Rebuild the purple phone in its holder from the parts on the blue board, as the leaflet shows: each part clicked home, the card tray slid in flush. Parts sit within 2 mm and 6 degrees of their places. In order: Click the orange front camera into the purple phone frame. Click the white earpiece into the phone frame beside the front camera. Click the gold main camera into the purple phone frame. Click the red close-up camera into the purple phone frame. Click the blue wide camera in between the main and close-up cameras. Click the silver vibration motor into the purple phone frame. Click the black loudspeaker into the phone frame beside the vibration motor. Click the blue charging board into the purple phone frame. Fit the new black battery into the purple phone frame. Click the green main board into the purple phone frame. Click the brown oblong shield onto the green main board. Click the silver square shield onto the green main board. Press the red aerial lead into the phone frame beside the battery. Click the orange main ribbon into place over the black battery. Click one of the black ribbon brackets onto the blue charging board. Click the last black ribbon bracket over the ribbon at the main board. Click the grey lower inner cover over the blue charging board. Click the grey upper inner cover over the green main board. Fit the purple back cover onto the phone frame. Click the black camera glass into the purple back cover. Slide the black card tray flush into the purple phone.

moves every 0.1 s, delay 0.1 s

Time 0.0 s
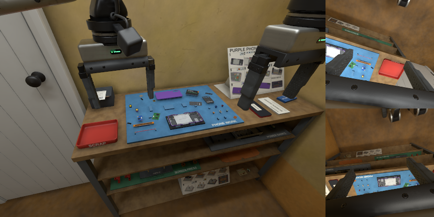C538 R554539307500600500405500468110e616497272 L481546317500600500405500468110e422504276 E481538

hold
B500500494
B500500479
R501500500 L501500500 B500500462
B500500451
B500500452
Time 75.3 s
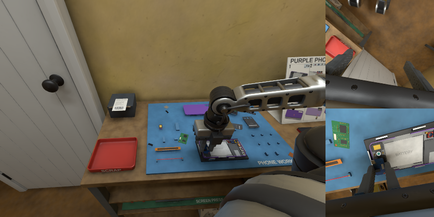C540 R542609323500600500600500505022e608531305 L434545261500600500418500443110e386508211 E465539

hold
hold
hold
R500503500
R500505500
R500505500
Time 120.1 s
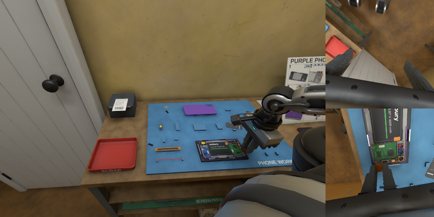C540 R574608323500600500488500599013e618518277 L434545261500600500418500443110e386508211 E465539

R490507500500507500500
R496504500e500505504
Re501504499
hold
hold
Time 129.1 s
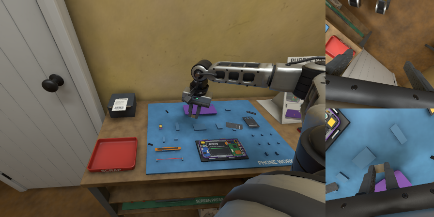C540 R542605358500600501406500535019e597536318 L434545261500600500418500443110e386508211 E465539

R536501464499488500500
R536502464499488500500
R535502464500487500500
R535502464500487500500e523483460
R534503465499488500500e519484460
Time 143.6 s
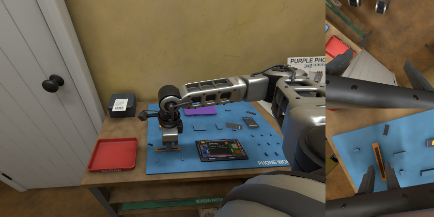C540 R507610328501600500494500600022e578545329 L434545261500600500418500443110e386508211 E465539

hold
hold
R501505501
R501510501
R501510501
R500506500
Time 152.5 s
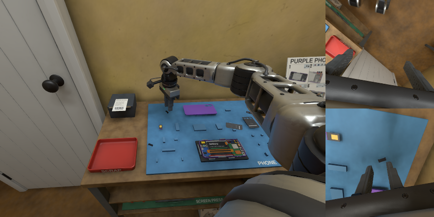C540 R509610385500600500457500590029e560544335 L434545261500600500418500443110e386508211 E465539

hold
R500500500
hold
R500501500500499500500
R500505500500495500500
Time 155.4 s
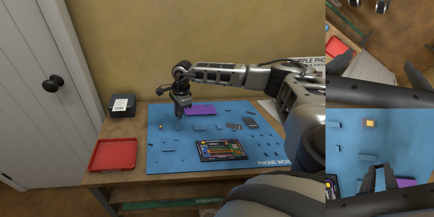C540 R523606361500600501465499594019e587540325 L434545261500600500418500443110e386508211 E465539

R527500454500509500500
R527502454500509500500
R527503454499510500500
R526504456499510500500
R522505463499510500500
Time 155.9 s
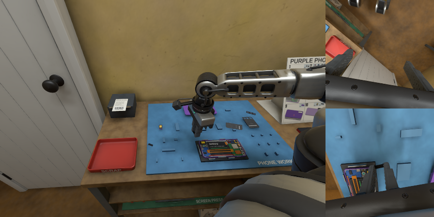C540 R538606336500600501483499598019e605533309 L434545261500600500418500443110e386508211 E465539

R518505471499509500500
R511506481499507500500
R506506490500504500500
R503504496500502500500
hold
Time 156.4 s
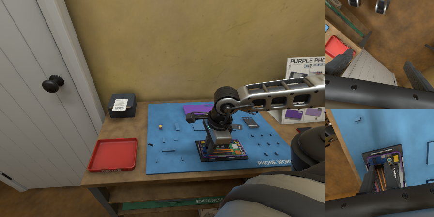C540 R545609324500600500495500600019e609529303 L434545261500600500418500443110e386508211 E465539

hold
R500502501
R500505500
R500505500
R500503500
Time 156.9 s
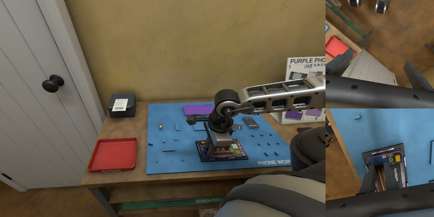C540 R545611324500600500496500600019e609530303 L434545261500600500418500443110e386508211 E465539

R501502500
R501501500500500500510
R500500500500500500506
hold
hold
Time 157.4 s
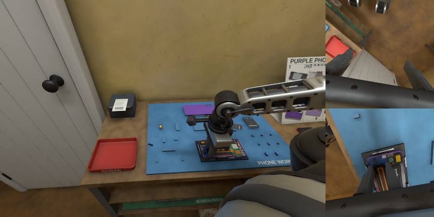C540 R545611324500600500496500600025e609530303 L434545261500600500418500443110e386508211 E465539

hold
R500497500
R500495500
R500496500
R499498500
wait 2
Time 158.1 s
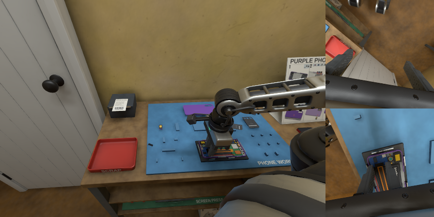C540 R545610324500600500496500600025e609529303 L434545261500600500418500443110e386508211 E465539

R500500500500500500476
hold
hold
hold
R500501500
R500503500
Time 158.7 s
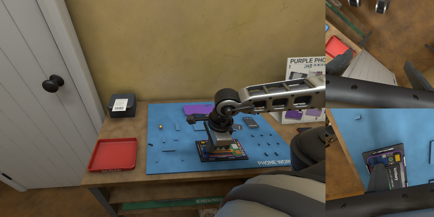C540 R545610324500600500496500600000e609529303 L434545261500600500418500443110e386508211 E465539

R500505500
R500505500
R501505500
R501507500
R501508500
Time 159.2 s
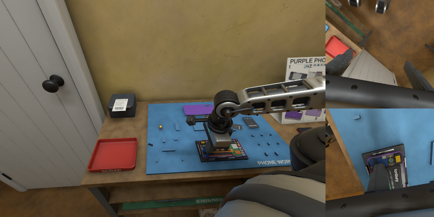C540 R545612325500600501496499600000e609530304 L434545261500600500418500443110e386508211 E465539

hold
hold
R501501500
R500495500
R492490501500496499500
R482488503500491500500
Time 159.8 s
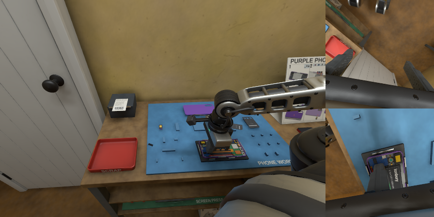C540 R544609324500600500493500600000e608530304 L434545261500600500418500443110e385508211 E465540

R470491505500484500500
R461493507500478500529
R454495508500474500500e465517537
R451497509500472500500e459517536
R451499510500471500500e455515533
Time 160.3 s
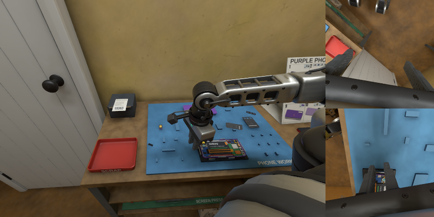C540 R522605329500600500453500588029e593539321 L434545261500600500418500443110e386508211 E465539

R451502508500471500500
R450502508501471500500
R451504508500472500500
R459506507500473500500
R469507506500475501500
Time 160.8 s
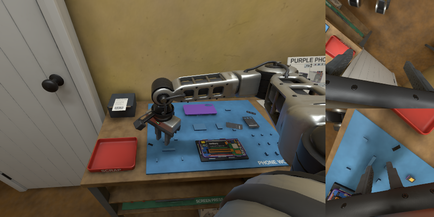C540 R498607332501600500416501555029e567545333 L434545261500600500418500443110e386508211 E465539

R481507504500482501500
R490507502500489500500
R496505500500495500500
hold
hold
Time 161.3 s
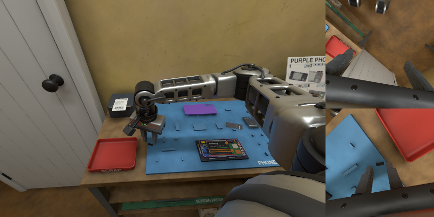C540 R490610334500600500405501533029e561546335 L434545261500600500418500443110e386508211 E465539

hold
hold
R501505501500503500500
R501510502500506500500
R500511502
R500510501
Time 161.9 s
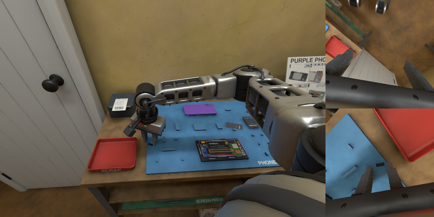C540 R490613334500600500407500538029e561548334 L434545261500600500418500443110e386508211 E465539

R500508500
R500505500
hold
hold
R500500500500501500487
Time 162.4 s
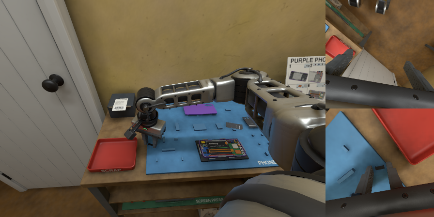C540 R490616335500600500407500538029e561549334 L434545261500600500418500443110e386508211 E465539

hold
hold
R500500500500500500496
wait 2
R500492500
R501485500
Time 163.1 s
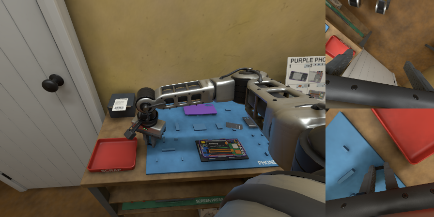C540 R490613334500600500408500538019e561548334 L434545261500600500418500443110e386508211 E465539

R508484499501502500500
R518487498500506500500
R531489496500512500500
R541491495500517500500
R546494494500519500500
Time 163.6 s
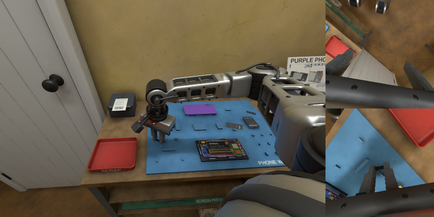C540 R503607333500600501416500554019e575544331 L434545261500600500418500443110e386508211 E465539

R548495494499519500500
R549497494499519500500
R549498494500519500500
R549499494500519500500
R549499494500519500500
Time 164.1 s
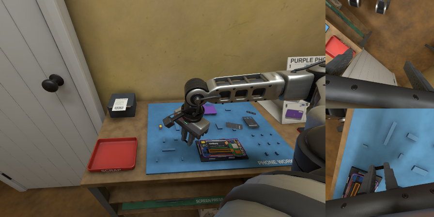C540 R533605329499600500444499583019e600536315 L434545261500600500418500443110e386508211 E465539

R549500494500519499500
R549501495500519499500
R549503495499519500500
R548504494499519500500e521482457
R541504495500519500500
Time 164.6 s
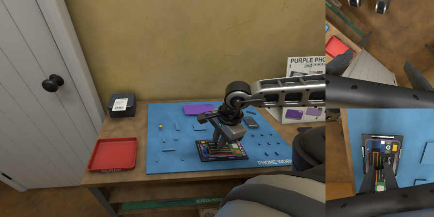C540 R560607326500600500478500597019e615525292 L434545261500600500418500443110e386508211 E465539

R531505497500518500500
R521506498500513499500
R511506499500508499500
R504503499500504500500
R501501500
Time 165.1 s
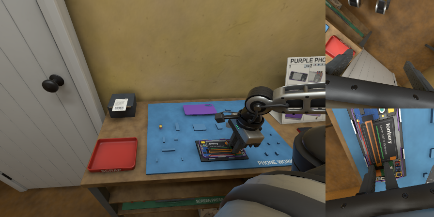C540 R568609325500600500496500600019e617522284 L434545261500600500418500443110e386508211 E465539

R500500500
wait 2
R500503500
R500505500
R500505500
R500503500
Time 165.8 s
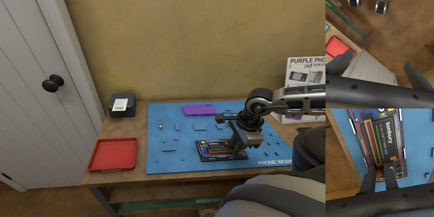C540 R568611325500600500496500600019e617522285 L434545261500600500418500443110e386508211 E465539

R500502500
R500501500500500500510
R500500500500500500506
hold
hold
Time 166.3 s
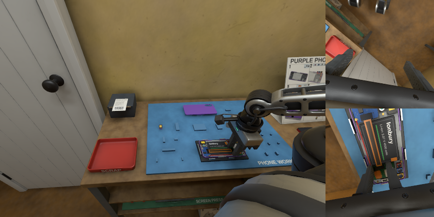C540 R568611325500600500496500600025e617522285 L434545261500600500418500443110e386508211 E465539

R500499500
R500497500
R500495500
hold
R499499500
R499500500500500500476
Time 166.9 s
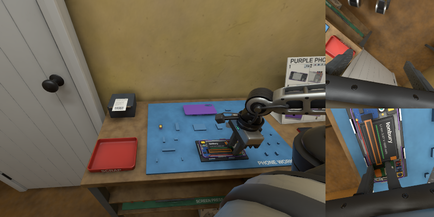C540 R567610325500600500496500600025e617522285 L434545261500600500418500443110e386508211 E465539

hold
hold
hold
hold
R500502500
R500504500
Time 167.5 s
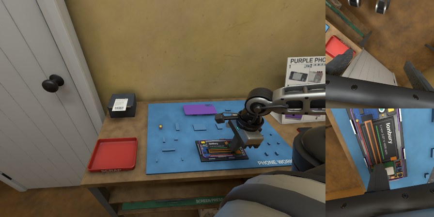C540 R567610325500600500496500600000e617522285 L434545261500600500418500443110e386508211 E465539

R501505500
R501505500
R501507499
R501508499
hold
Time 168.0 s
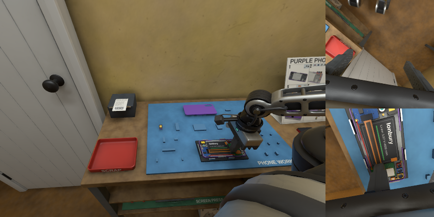C540 R567611326500600501495499600000e617522286 L434545261500600500418500443110e386508211 E465539

hold
R502501499
R502495500
R503490506500496500500
R506487513500489500500
R511490524500479500500
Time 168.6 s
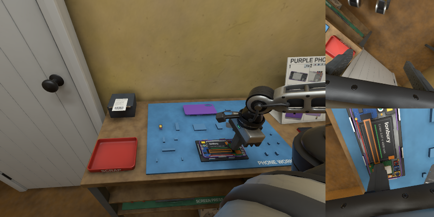C540 R570607329500600500484500599000e617521284 L434545261500600500418500443110e386508211 E465539

R515493533500470500540e499506507
R517496538500464500540e498509511
R518497540500462499540
R518500540500461499540
R518503539500461500533
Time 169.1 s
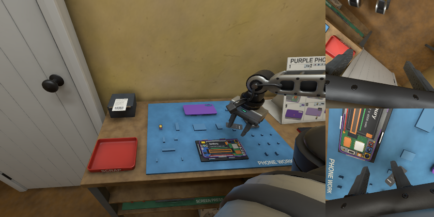C540 R578605348500600500429500571076e615525292 L434545261500600500418500443110e386508211 E465539

R515505534500462500500
R512506526501466500500
R508507516501475500500
R504506508501484499500
R501503503
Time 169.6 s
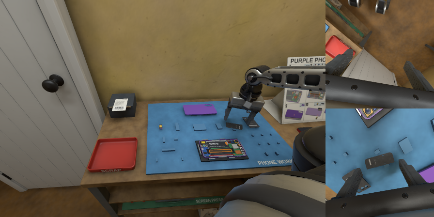C540 R584609361500600500403500523080e612528299 L434545261500600500418500443110e386508211 E465539

R500501501500498500500
hold
hold
R500504499506500498500
R501507499511500497500
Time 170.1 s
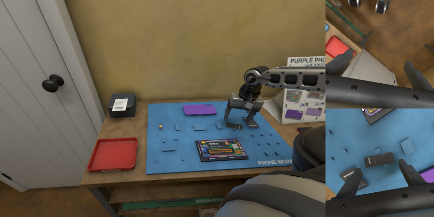C540 R584610361501600504403500522080e612527298 L434545261500600500418500443110e386508211 E465539

R501507499513500497500
R500507500513500497500
R499508500508500498500
R499509500
R500508500
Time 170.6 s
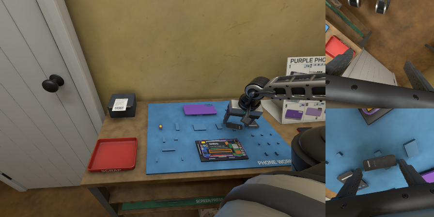C540 R584614361505598521403500522080e613525295 L434545261500600500418500443110e386508211 E465539

R500505500
R500502500
hold
hold
R500500500500500500486
hold
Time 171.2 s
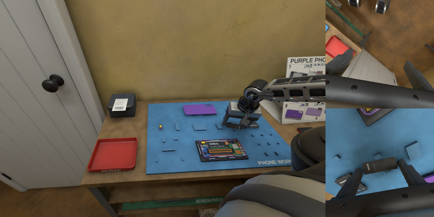C540 R584615361505598521403500522080e613526296 L434545261500600500418500443110e386508211 E465539

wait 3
R500500500500500500496
hold
hold
R500493500e503503495
R499486499e504501492
R494484495499504501500e502499495
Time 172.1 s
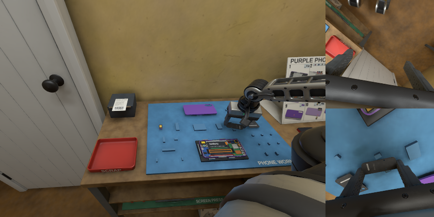C540 R584613361505598521403500522069e614526294 L434545261500600500418500443110e385508211 E465539

R488485490498510501500e501498497
R479488483497518501500
R471491476495526502500
R466494472495529503500
R464496471495530504500
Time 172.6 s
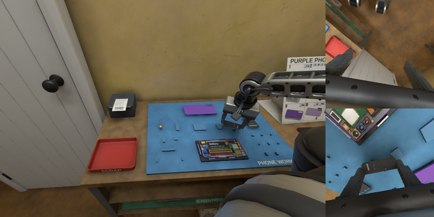C540 R573606352508599513415500552069e614526295 L434545261500600500418500443110e386508211 E465539

R463498470495530505500
R464500470495530505500
R464502470496530505500
R465503471497531505500
R470504476499531504500
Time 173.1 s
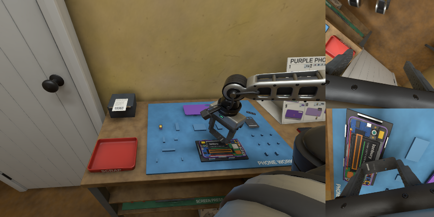C540 R551606334503600501462500593069e610529301 L434545261500600500418500443110e386508211 E465539

R477506482499529503500
R485507488499522502500
R492506494500513501500
R497503497500506500500
hold
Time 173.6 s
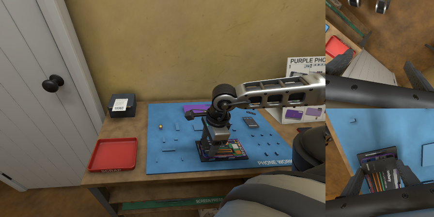C540 R544609328500600500495500600069e608531305 L434545261500600500418500443110e386508211 E465539

hold
R500500501
hold
R501502500
R501504500
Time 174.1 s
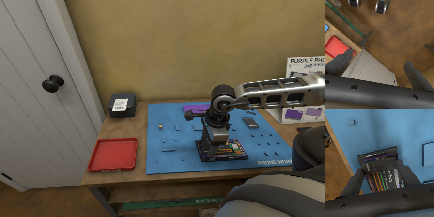C540 R544610328500600500496500600069e608531305 L434545261500600500418500443110e386508211 E465539

R501504500
R500503500
R500502500
R500502500
hold
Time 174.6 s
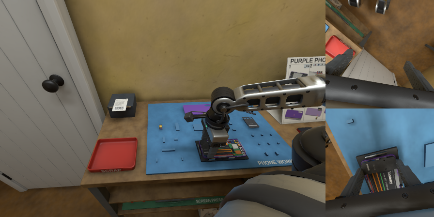C540 R544611328500600500496500600069e608531305 L434545261500600500418500443110e386508211 E465539

R500500500501500500510
R500500500501500500506
hold
hold
R500499500
R500497500
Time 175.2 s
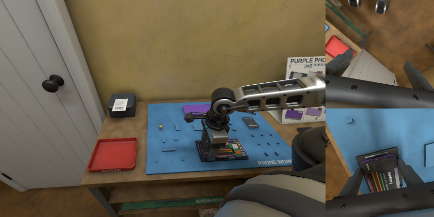C540 R544611328500600501496499600075e608531305 L434545261500600500418500443110e386508211 E465539

R500495500
R497496500
R495498500
hold
hold
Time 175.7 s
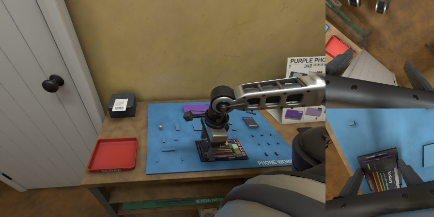C540 R543610328500600501496499600075e607531306 L434545261500600500418500443110e386508211 E465539

R500500500500500500460
R500500500500500500460
R500500500500500500460
R500500500500500500486
hold
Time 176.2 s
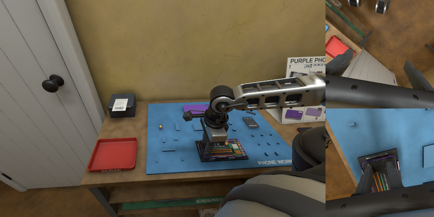C540 R543610328500600501496499600025e607531306 L434545261500600500418500443110e386508211 E465539

hold
R500501500
R500503500
R500505500
R500505499
R501505499
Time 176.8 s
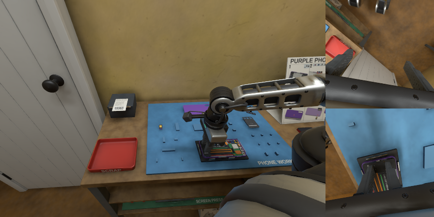C540 R543611328500600501496499600025e607532306 L434545261500600500418500443110e386508211 E465540

R501508499
R501509499
hold
hold
R501503499
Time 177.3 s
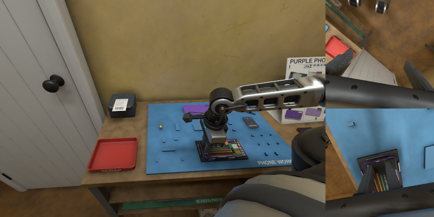C540 R543611328500600501496499600025e607532307 L434545261500600500418500443110e386508211 E465539

R503497500
R509492504
R517488510
R528490517e513492480
R537493523500500500540e512493478
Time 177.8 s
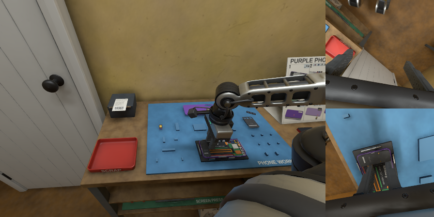C540 R550607332500600501496499600025e611529300 L434545261500600500418500443110e386508211 E465539

R542496526500501500540e511493479
R545497527500501500540
R546498528500500500516
R546499528500500500500
R546501527500501500500
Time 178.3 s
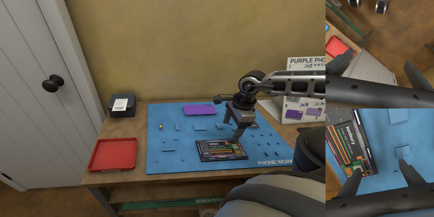C540 R578606348500600500497500600079e615525292 L434545261500600500418500443110e386508211 E465539

R546502527
R545503528
R544504527
R538506523500501499500e496507510
R529507518e496508509
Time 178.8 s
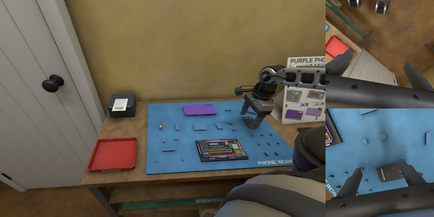C540 R599608361500600500498500600079e613527295 L434545261500600500418500443110e386508211 E465539

R518506512
R510506506
R504504502
hold
hold
